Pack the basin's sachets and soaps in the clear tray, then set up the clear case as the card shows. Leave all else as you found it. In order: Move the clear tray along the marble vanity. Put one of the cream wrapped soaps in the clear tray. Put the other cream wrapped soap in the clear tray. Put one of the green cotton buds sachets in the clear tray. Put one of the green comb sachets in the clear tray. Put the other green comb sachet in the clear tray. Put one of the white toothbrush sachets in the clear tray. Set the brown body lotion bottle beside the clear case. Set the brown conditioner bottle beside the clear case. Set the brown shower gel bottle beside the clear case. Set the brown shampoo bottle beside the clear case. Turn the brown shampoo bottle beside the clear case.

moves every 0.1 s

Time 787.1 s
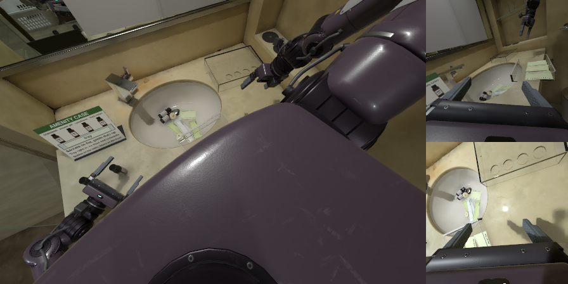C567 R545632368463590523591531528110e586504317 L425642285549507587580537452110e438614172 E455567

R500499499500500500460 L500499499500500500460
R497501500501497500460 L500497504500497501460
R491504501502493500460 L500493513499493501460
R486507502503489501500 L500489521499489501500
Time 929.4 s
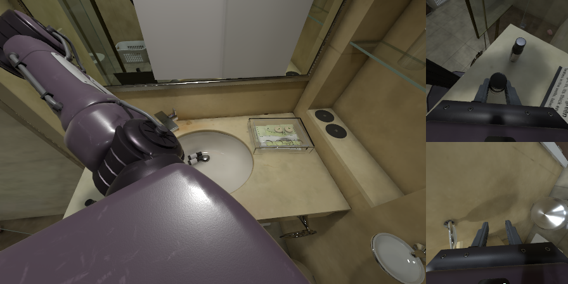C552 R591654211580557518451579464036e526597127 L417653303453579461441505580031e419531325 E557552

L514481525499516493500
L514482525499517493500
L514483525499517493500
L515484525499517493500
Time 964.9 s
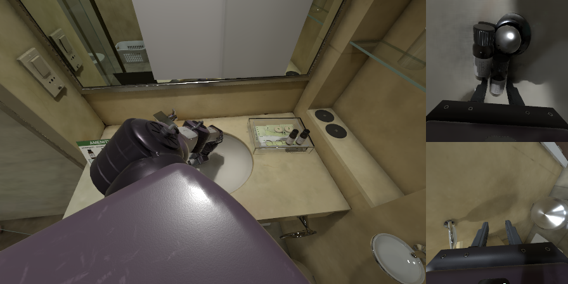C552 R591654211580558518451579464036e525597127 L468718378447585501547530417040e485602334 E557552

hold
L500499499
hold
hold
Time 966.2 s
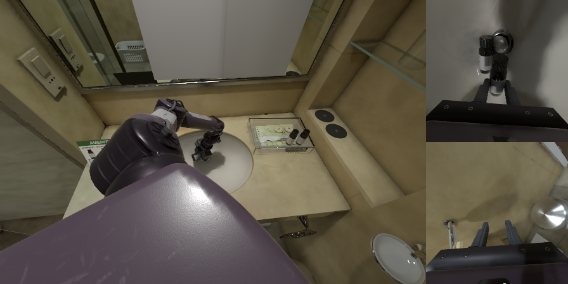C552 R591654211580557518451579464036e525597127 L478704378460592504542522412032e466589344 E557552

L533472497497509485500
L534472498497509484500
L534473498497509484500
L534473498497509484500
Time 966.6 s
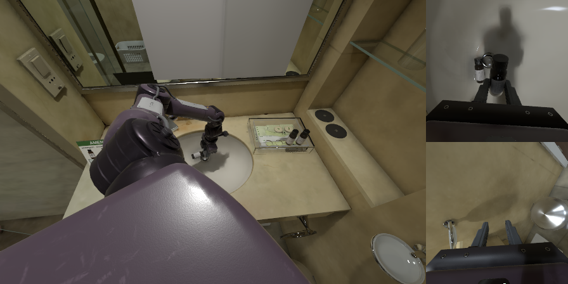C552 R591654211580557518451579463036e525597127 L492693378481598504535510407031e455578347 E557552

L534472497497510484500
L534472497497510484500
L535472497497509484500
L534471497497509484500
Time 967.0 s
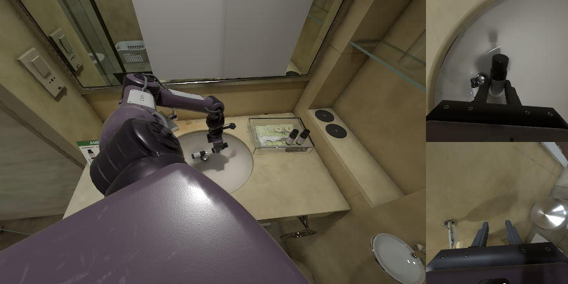C552 R591654211580557518451579464036e525597127 L509680377508600499520498402031e449570348 E557552

L534471497497509483500
L534471497497509484500
L534471497497509484500
L534470496497510484500
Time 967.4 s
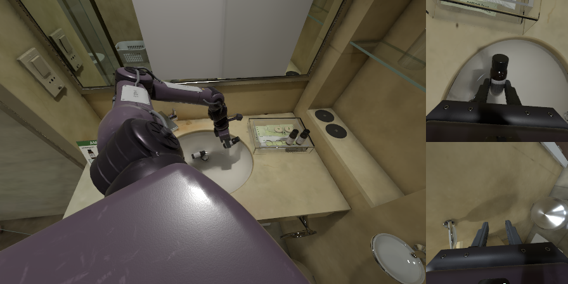C552 R591654211580557518451579464036e525597127 L522669376529595493506491401031e446565348 E557552

L534470496498510484500
L533470496498509484500
L533469496497509484500
L533469496497509484500
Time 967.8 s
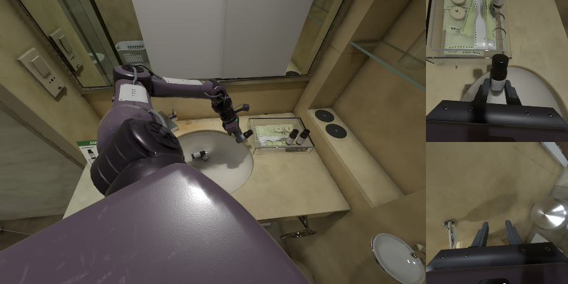C552 R591654211580557518451579464036e525597127 L539654374552583482486488402031e446564348 E557552

L534472496497509484500
L535474495497510484500
L536479495497510484500
L538485496497509484500
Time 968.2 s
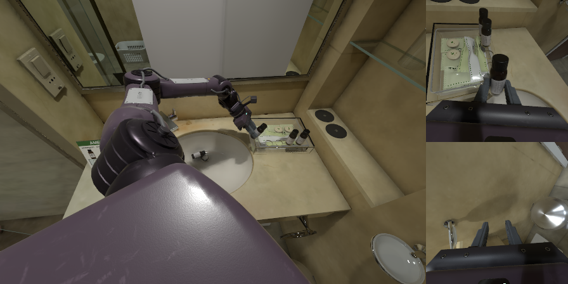C552 R591654211580558518451579464036e525597127 L555644373567567470469489406031e451568349 E557552

L540493495498509484500
L541498495498509484500
L541501495497509484500
L539502495497509485500
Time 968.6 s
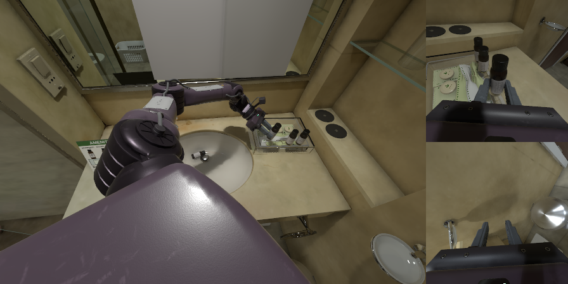C552 R591654211580558518451579463036e525597127 L574643371576548456453494412031e467577350 E557552

L533506495498507487500
L526509496499505490500
L516511497500503494500
L508511498500502496500e521504495
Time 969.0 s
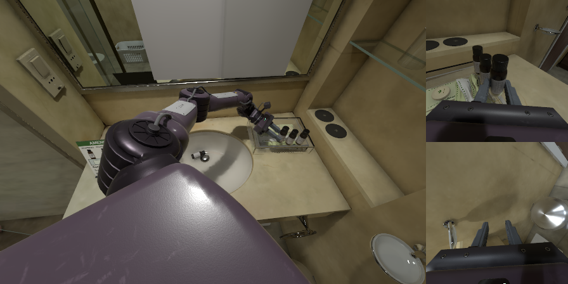C552 R590654211580558518451579463036e524597127 L584648370578537450446500416031e486581348 E557552

L502507499e510502497
Le504501499
hold
hold
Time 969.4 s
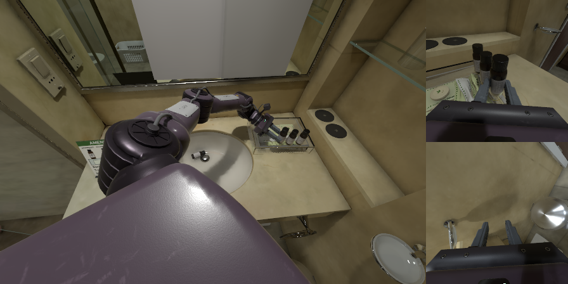C552 R591654211580558518451579464036e525597127 L584649370578536449446500416031e488581347 E557552

hold
hold
L499499498
L499499497
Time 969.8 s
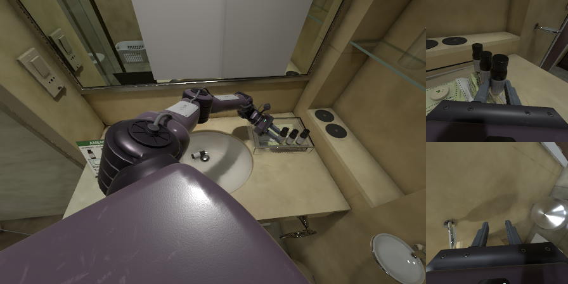C552 R591654211580558518451579464036e525597127 L584649370578536449446500416031e488582347 E557552

hold
hold
hold
L500502499
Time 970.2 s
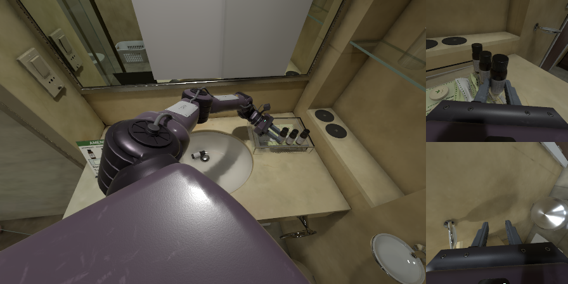C552 R591654211580558518451579464036e525597127 L584649370578536449446500416031e488582347 E557552

L499504499
L499504499
L499504499
L500504499
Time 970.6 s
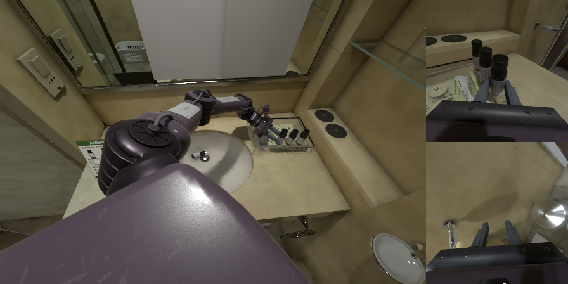C552 R591654211580558518451579464036e525597127 L584652370578536449446500416031e490583346 E557552

L499504499500500500510
L499502498500500500509
hold
hold
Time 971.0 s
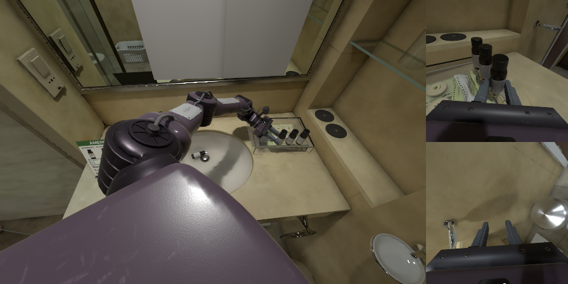C552 R591654211580558518451579464036e525597127 L584653370578536449446500416031e491583346 E557552

hold
hold
hold
hold
L490494504501499501500
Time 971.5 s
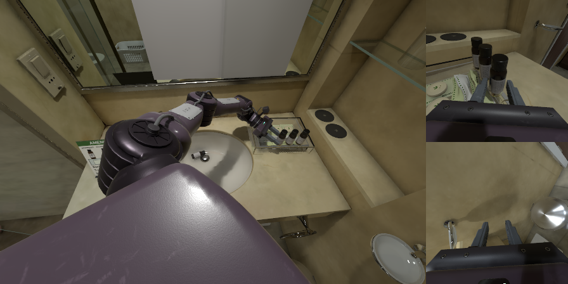C552 R591654211580558518451579464036e525597127 L583653370578536449446500416040e491583346 E557552

L480489509501498502500
L472488512501497504500
L468490510502496507500
L466493508503493510500
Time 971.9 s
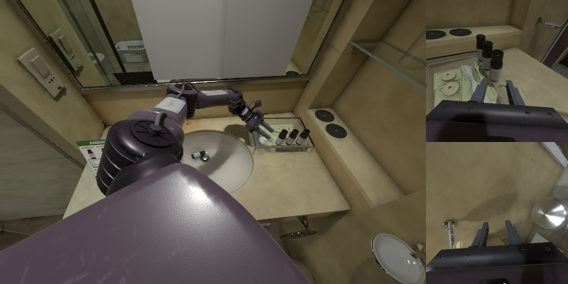C552 R591654211580557518451579464036e525597126 L571649376578544455451498413040e477579349 E557552

L465497506504491513500
L465499505504491514500e459480501
L465502504504490514500e464480499
L466507504504490514500
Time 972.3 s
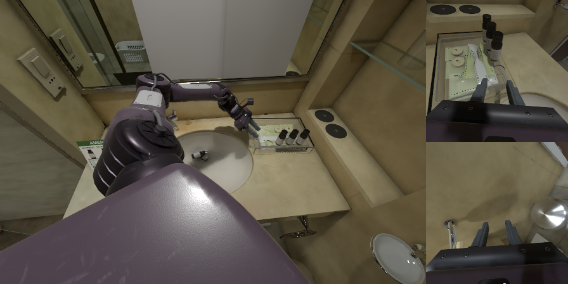C552 R591654211580557518451579464036e525597127 L555650379572563470466494406040e457572350 E557552

L467512503504490514500
L469516504505490514500
L469520504505491514500
L471523503504491514500
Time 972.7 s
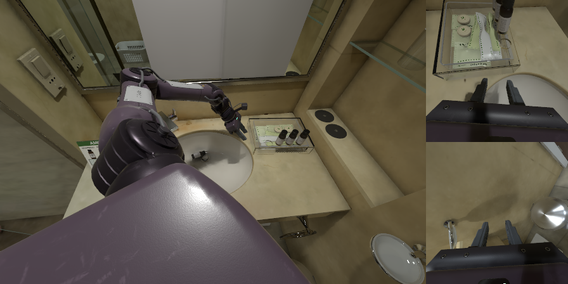C552 R591654211580558518451579464036e525597127 L542658381560579485482495402040e449566348 E557552

L472524503504490514500
L471525503504490515500
L471524503505490515500
L472523504505490514500
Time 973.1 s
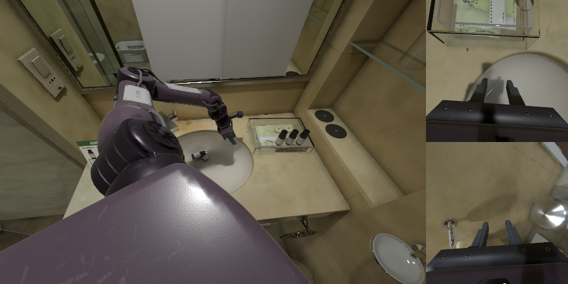C552 R591654211580558518451579464036e525597127 L529670383542591499498500400040e447566348 E557552

L471524503504490514500
L471524502504490514500
L472523503505490514500
L471523503505490514500
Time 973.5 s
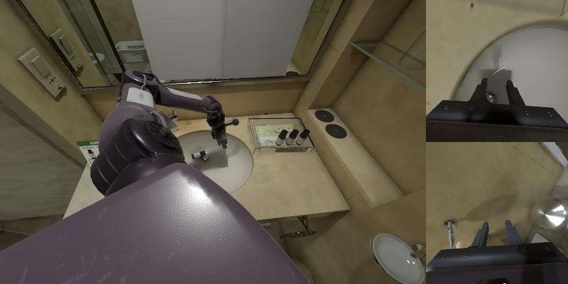C552 R591654211580558518451579464036e525597127 L516681385521597510513507401040e448568348 E557552

L471523502505490515500
L471522502505490515500
L471522503504490514500
L470522502504490514500
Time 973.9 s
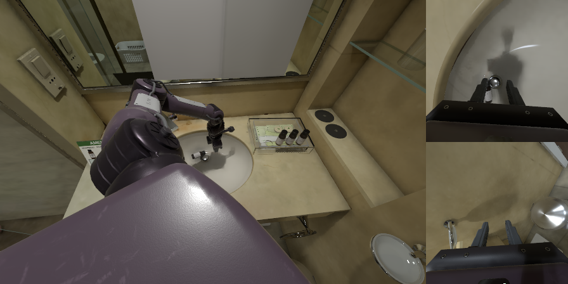C552 R591654211580558518451579464036e525597127 L503691386497598518526518405040e453574348 E557552

L470522502505490515500
L471522502505490515500
L471521501505490514500
L472520501504490513500
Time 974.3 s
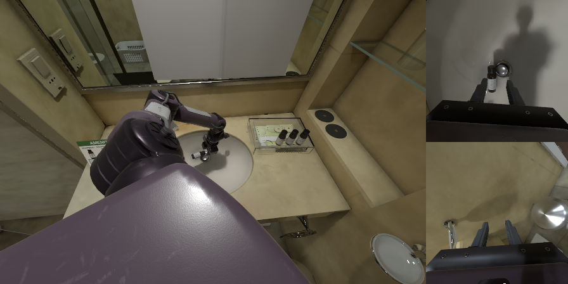C552 R591654211580558518451579463036e525597127 L490702387472594522535531411040e460583346 E557552

L474518501504491513500
L478515501504493511500
L483511501503494508500
L491505500501497505500
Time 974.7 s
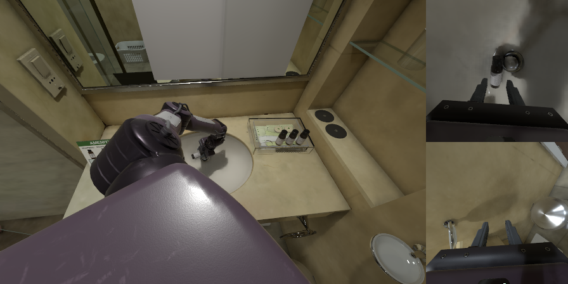C552 R591654211580558518451579463036e525597127 L481708388458588522538540417040e469591343 E557552

L498501499
L500499499501500500500
hold
hold
hold
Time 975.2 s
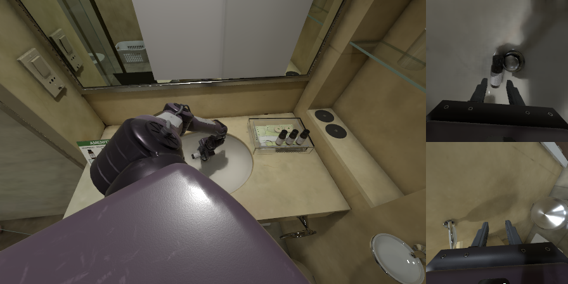C552 R591654211580558518451579463036e525597127 L481708388456587522538541417040e471592343 E557552

hold
hold
L500498500
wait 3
L496507501
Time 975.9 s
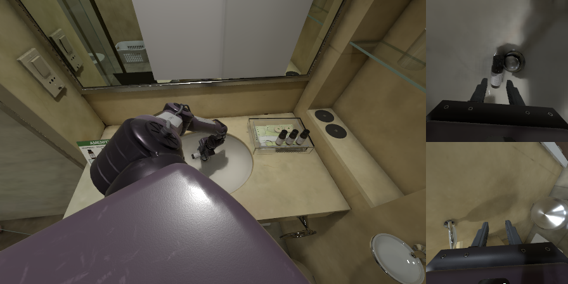C552 R591654211580558518451579464036e525597127 L481708388456587522538541417040e471592343 E557552

L492515504500501500500
L490517505
L491516505
L493514503
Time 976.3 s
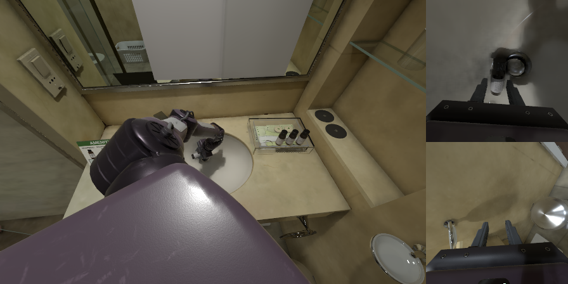C552 R591654211580558518451579463036e525597127 L478715391456587523538541417040e476597339 E557552

L495509501
L497504500
hold
L499499499500501500500
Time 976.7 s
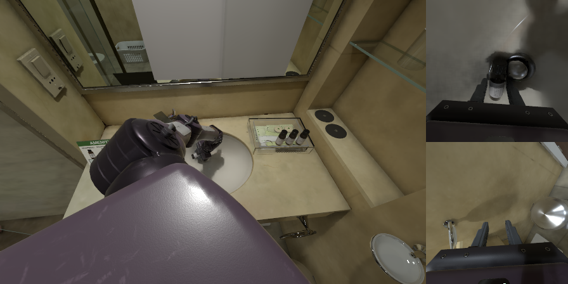C552 R591654211580558518451579464036e525597127 L476719391456587523537541417040e478599337 E557552

L499499499500501500484
hold
L500498499
hold
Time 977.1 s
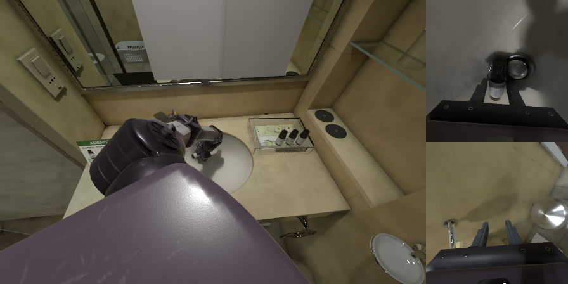C552 R591654211580558518451579463036e525597127 L476719391457587523537540416038e478599338 E557552

hold
hold
hold
L500499499501500500493
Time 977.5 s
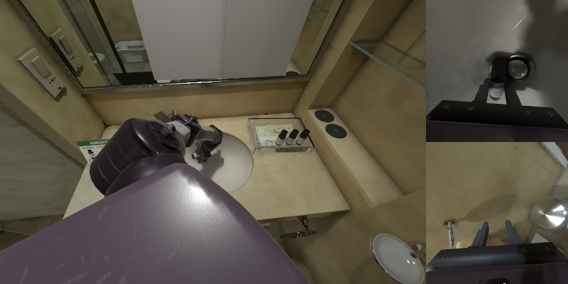C552 R591654211580558518451579464036e525597127 L476719391457587523537540416031e478599338 E557552

hold
hold
hold
L501490499500500499500
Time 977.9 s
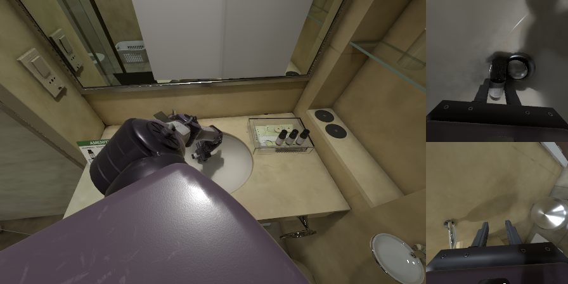C552 R591654211580558518451579464036e525597127 L476719391456587524537541417031e477599338 E557552

L504481498501500497500
L511474497502500494500
L518470496503500492500
L526467494505500488500
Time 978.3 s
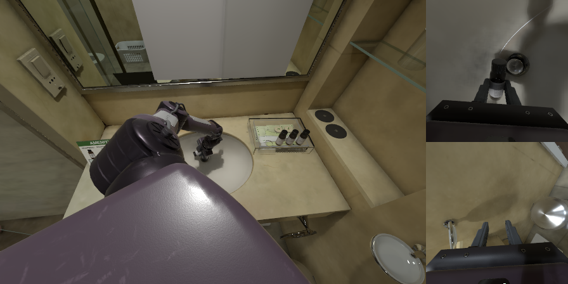C552 R591654211580557518451579464036e525597127 L480710391462589526539540417031e465589344 E557552

L532467492506500485500
L535467492507500484500
L536468492507501483500
L537467492507501483500
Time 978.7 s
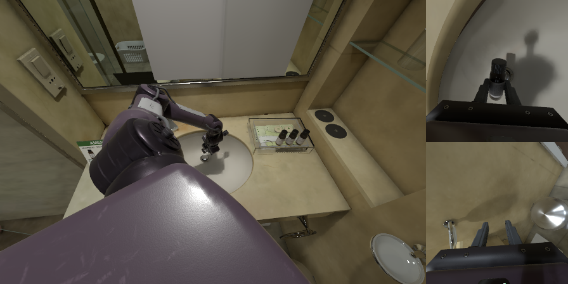C552 R591654211580557518451579464036e525597127 L496694388486592536549538422031e452577347 E557552

L536467492507500483500
L536466492507500483500
L536466492508501483500
L536466492508501483500
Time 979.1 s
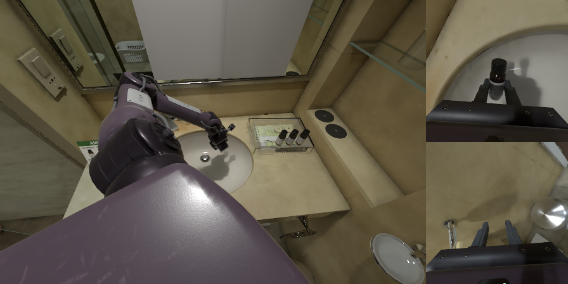C552 R591654211580557518451579463036e525597127 L512679384510588547558533425031e445568347 E557552

L536466492507501483500
L536465492507500483500
L535464492508500483500
L535464492508501483500
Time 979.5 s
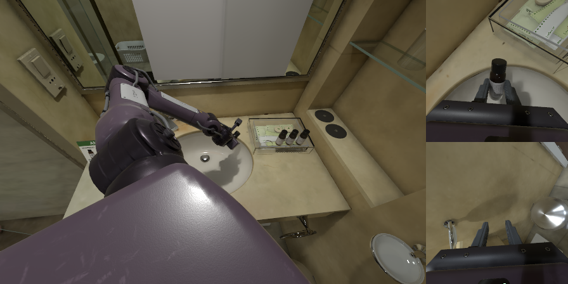C552 R591654211580558518451579464036e525597127 L526666382529579555565526428031e442563346 E557552

L535464492508501483500
L535465491508501483500
L536466491508501483500
L538471491507500482500
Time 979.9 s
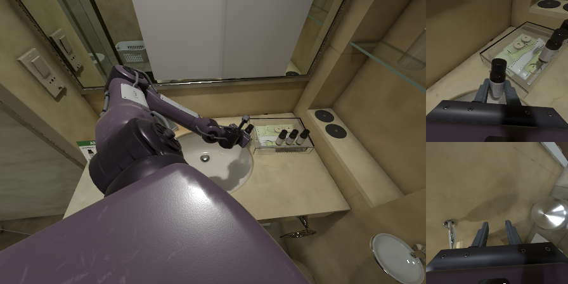C552 R591654211580558518451579464036e525597127 L544648378550559563570516430031e443565346 E557552

L540477490507500482500
L541485489508500483500e526534501
L541493489508500484500
L537501490507501486500
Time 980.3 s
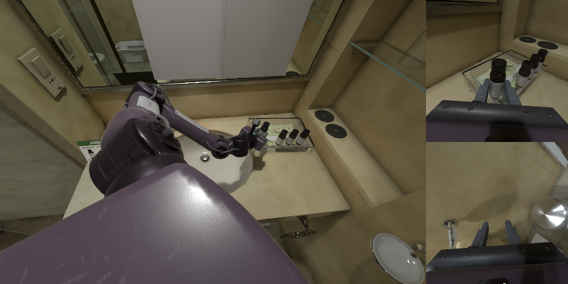C552 R591654211580558518451579464036e525597127 L563642374563537568572505431031e453579346 E557552

L529509491505501489500
L518511494504500492500
L509511496502500496500
L503507498501500498500
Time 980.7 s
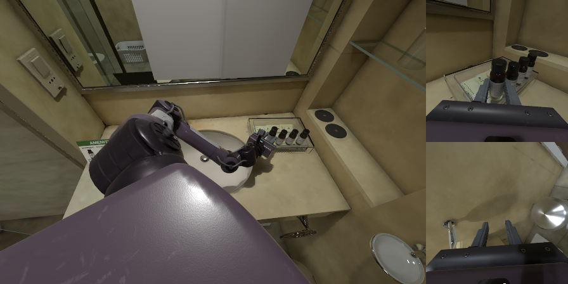C552 R591654211580558518451579464036e525597127 L572646371567526570572500430031e462590343 E557552

hold
hold
hold
L499501498
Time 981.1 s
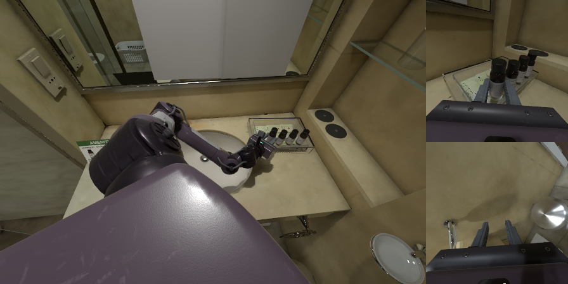C552 R591654211580558518451579464036e525597127 L572647371567525570572500431031e463591342 E557552

L499503498
L498504498499500500500
L498505498
L499504499500500501500
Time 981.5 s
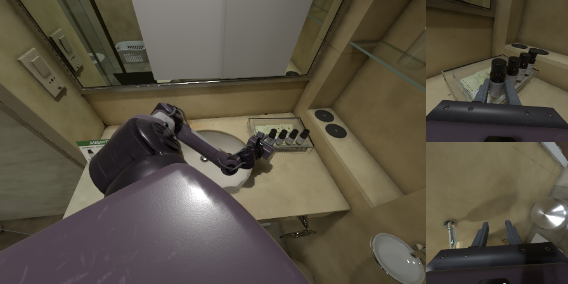C552 R591654211580558518451579464036e525597127 L571649371567526570572499431031e463592342 E557552

L499504499500500501510
L499502499500500500509
hold
hold
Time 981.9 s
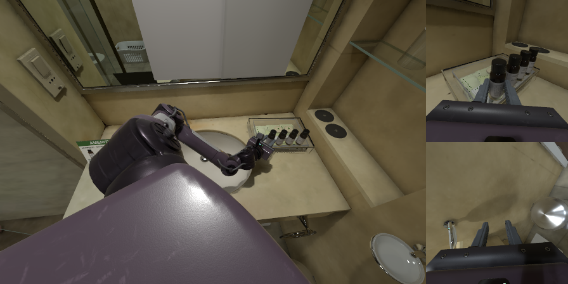C552 R591654211580558518451579464036e525597127 L571651371567526570572500431033e463592342 E557552

hold
hold
hold
hold
L500498499498502503500
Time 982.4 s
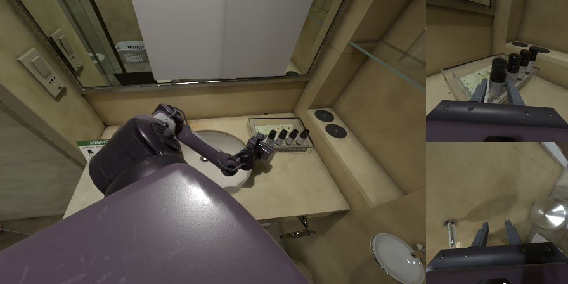C552 R591654211580558518451579464036e525597127 L571651371567527569572500430040e463592342 E557552

L500498499495504506506
L501498500493506507500
L501498499491507509500
L500498499490508511500
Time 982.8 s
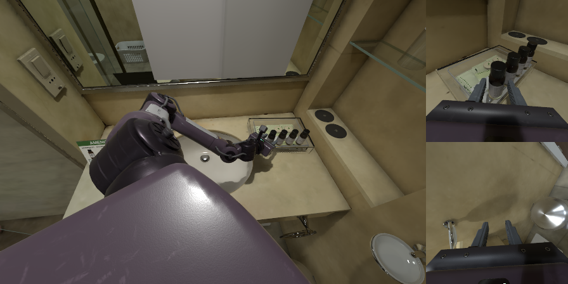C552 R591654211580557518451579464036e525597127 L572650371569543559565500424046e458584345 E557552

L499498499490509512500
L499498498490509513500
L500498498491508513500
L500499498491508514500
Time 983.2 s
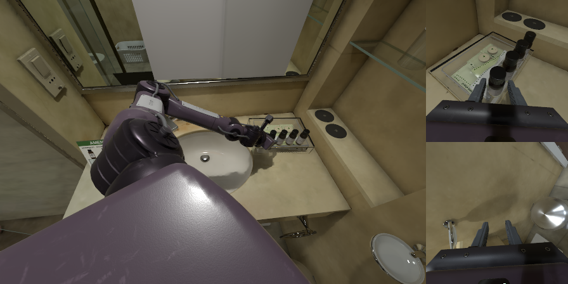C552 R591654211580557518451579464036e525597127 L572650371565563543555500416046e455576348 E557552

L499499499492509514500
L498498499492509514500
L498498498492508514500
L499498498493508514500
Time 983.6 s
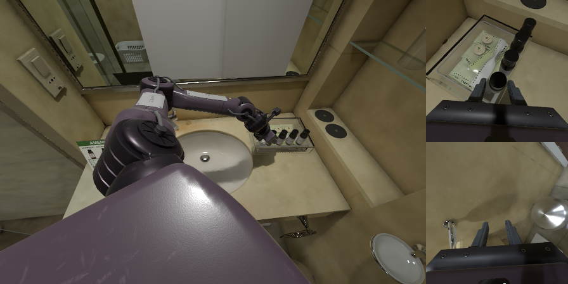C552 R591654211580557518451579464036e525597127 L572649371555579526544500410046e459573350 E557552

L499498499494508515500
L499498499494508515500
L499498498494509515500
L499498498495509515500
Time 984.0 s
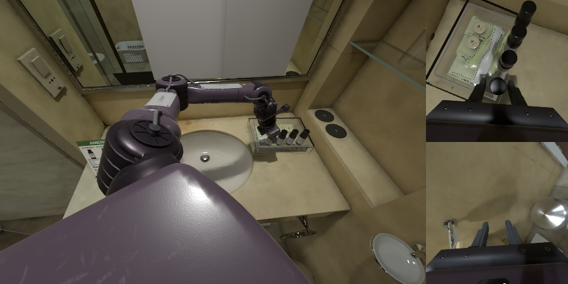C552 R591654211580558518451579464036e525597127 L572649371540590514533500406046e471574351 E557552

L499498499496508516500
L499498498496508516500
L499497498496508515500e541489498
L498497499497508515500
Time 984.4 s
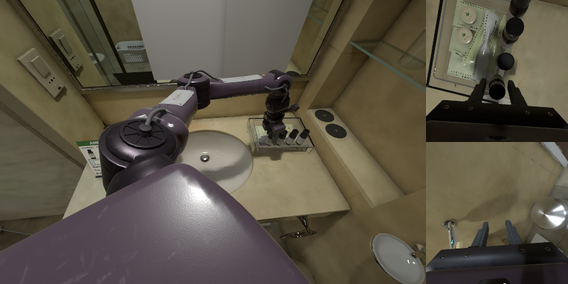C552 R591654211580558518451579464036e525597127 L571648370519598503521499402046e487571351 E557552

L498496500498507514500e540483494
L499497499499506512500e535484492
L499497500500505509500e528488492
hold
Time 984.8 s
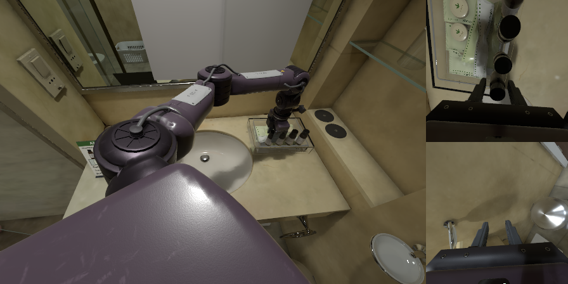C552 R590654211580558518451579464036e524597127 L571647371501600500511500401046e502565348 E557552

hold
L498499499500500501500
L499499499500500501478
L500499499500500500500
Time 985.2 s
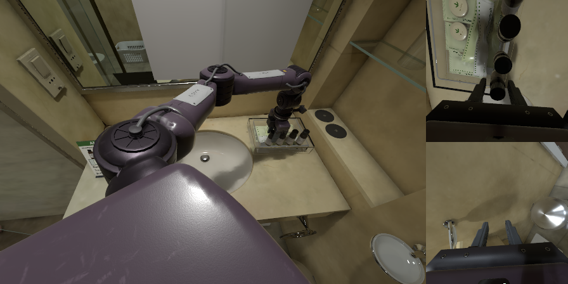C552 R590654211580558518451579464036e525597127 L571647371500600500511500401046e503564348 E557552

hold
hold
hold
hold
hold
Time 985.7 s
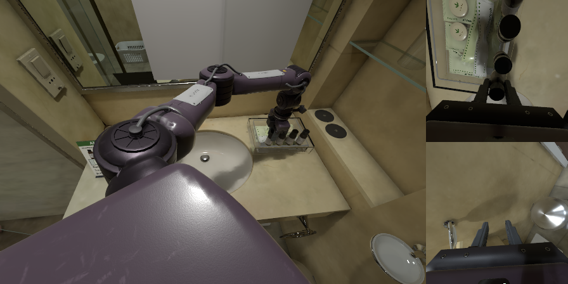C552 R590654211580558518451579464036e525597127 L571647371500600500511500401032e503564348 E557552

hold
L499499499500500498500
L498499499500500495500e488497506
L497498499500489495500e488492507
